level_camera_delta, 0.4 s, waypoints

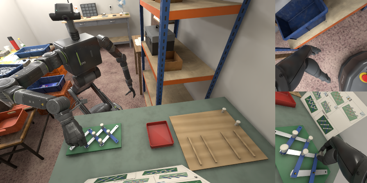R -301 576 308, 2 100 -3, 60 -3 -80, 1, tips 14 35 124, 16 57 126, 7 45 63, -10 43 56, -21 42 51. L -175 1125 1244, -51 84 -21, -84 -53 -12, 96, tips 15 12 123, 21 -106 124, 4 -106 125, -13 -107 122, -28 -104 102. Base. Camera 1472, -4 65 76, 100 6 0

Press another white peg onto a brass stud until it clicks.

R499510500500500500499t504525490i505474488m500500500r500499501l500500500 L500500500 B500500500
